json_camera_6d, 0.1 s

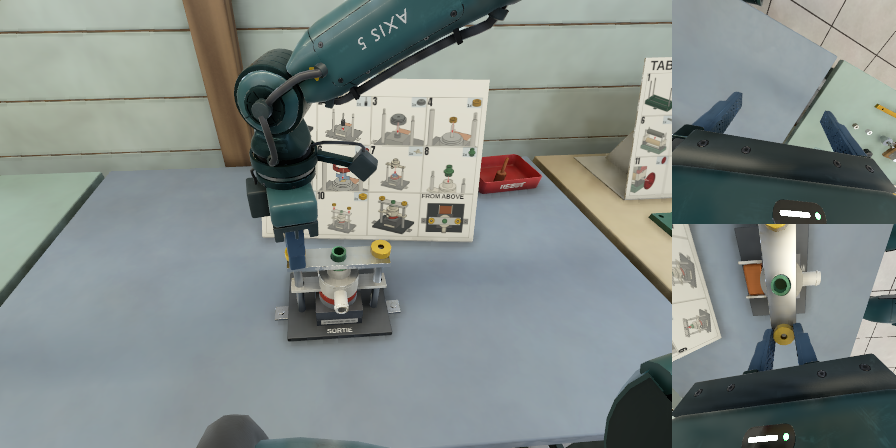R -55 35 438, -1 74 67, 24 65 -72, 27. L -436 67 302, 0 75 67, -96 18 -20, 110. Base. Head -16 42. Camera 1265, 0 -75 -67
{"right": {"position": [-0.055, 0.035, 0.438], "rotation": [0.971, -0.155, 0.181, 0.238, 0.650, -0.722], "gripper": 0.027}, "left": {"position": [-0.436, 0.067, 0.302], "rotation": [0.271, 0.642, -0.717, -0.963, 0.181, -0.202], "gripper": 0.110}, "base": [0.000, 0.000, 0.000], "head": [-0.274, 0.729]}

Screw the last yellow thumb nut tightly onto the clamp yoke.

{"right": {"position": [-0.054, 0.034, 0.439], "rotation": [0.980, -0.130, 0.152, 0.200, 0.655, -0.728], "gripper": 0.000}, "left": {"position": [-0.435, 0.067, 0.302], "rotation": [0.271, 0.641, -0.718, -0.962, 0.181, -0.202], "gripper": 0.110}, "base": [0.000, 0.000, 0.000], "head": [-0.274, 0.729]}
